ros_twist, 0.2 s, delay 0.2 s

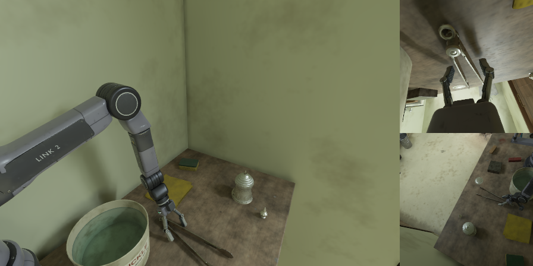R 383 -162 899, -4 -50 -87, 100 -8 0, 55. Camera 58 -452 1478, 77 47 -44, 52 -85 0

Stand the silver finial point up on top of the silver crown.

twist: {linear: {x: 0.053, y: -0.055, z: 0.121}, angular: {x: 0.21, y: -0.15, z: 0.17}}
gripper: {position: 0.055}
